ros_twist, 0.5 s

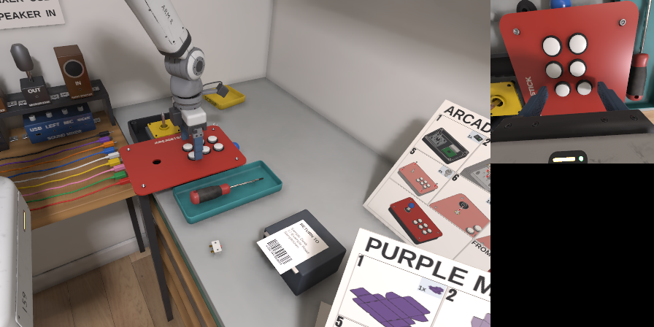R 530 284 72, 1 0 -100, 1 -100 0, 86. Base. Camera 316 -346 554, 40 66 -63, 88 -48 6

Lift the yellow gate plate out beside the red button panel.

twist: {linear: {x: -0.021, y: 0.122, z: 0.071}, angular: {x: 0.00, y: 0.00, z: 0.00}}
gripper: {position: 0.046}
cmd_vel: {linear: {x: 0.000, y: 0.000}, angular: {z: 0.000}}
